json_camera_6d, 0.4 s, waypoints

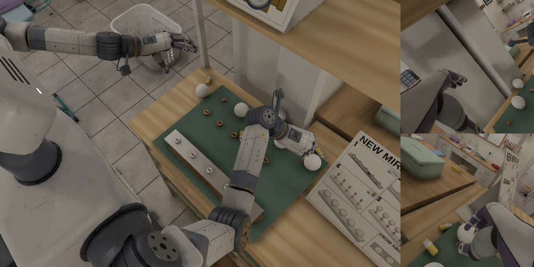R 338 41 1013, 36 36 86, 85 26 -46, 13, tips 16 27 125, 15 67 125, 7 43 74, -9 40 66, -22 39 60. L -66 -236 995, 58 30 76, -77 51 39, 96, tips 15 12 123, 21 -106 124, 4 -106 125, -13 -107 122, -28 -104 102. Base. Camera 1022, -12 -51 -85
{"right": {"position": [0.338, 0.041, 1.013], "rotation": [0.388, -0.896, 0.217, 0.849, 0.255, -0.463], "gripper": 0.013, "thumb": [0.016, 0.027, 0.125], "index": [0.015, 0.067, 0.125], "middle": [0.007, 0.043, 0.074], "ring": [-0.009, 0.040, 0.066], "little": [-0.022, 0.039, 0.060]}, "left": {"position": [-0.066, -0.236, 0.995], "rotation": [0.269, 0.808, -0.524, -0.766, 0.509, 0.392], "gripper": 0.096, "thumb": [0.015, 0.012, 0.123], "index": [0.021, -0.106, 0.124], "middle": [0.004, -0.106, 0.125], "ring": [-0.013, -0.107, 0.122], "little": [-0.028, -0.104, 0.102]}, "base": [0.000, 0.000, 0.000]}

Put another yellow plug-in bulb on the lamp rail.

{"right": {"position": [0.331, 0.012, 1.050], "rotation": [0.672, -0.740, -0.028, 0.651, 0.609, -0.453], "gripper": 0.013, "thumb": [0.015, 0.027, 0.125], "index": [0.015, 0.067, 0.125], "middle": [0.007, 0.044, 0.073], "ring": [-0.009, 0.040, 0.066], "little": [-0.021, 0.040, 0.059]}, "left": {"position": [-0.066, -0.236, 0.995], "rotation": [0.268, 0.808, -0.525, -0.766, 0.509, 0.393], "gripper": 0.096, "thumb": [0.015, 0.012, 0.123], "index": [0.021, -0.106, 0.124], "middle": [0.004, -0.106, 0.125], "ring": [-0.013, -0.107, 0.122], "little": [-0.028, -0.104, 0.102]}, "base": [0.000, 0.000, 0.000]}
